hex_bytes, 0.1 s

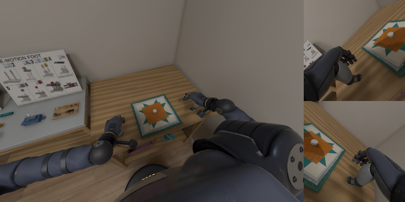R 229 511 388, -13 96 27, -43 -30 85, 50, tips 15 14 125, 21 79 126, 4 80 125, -13 79 121, -28 82 110. L -162 522 238, -2 95 30, 6 30 -95, 40, tips 15 -19 125, 21 -75 125, 4 -74 125, -13 -75 122, -27 -77 110. Base. Camera 1404, 0 78 63, 100 0 0

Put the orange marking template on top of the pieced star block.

done
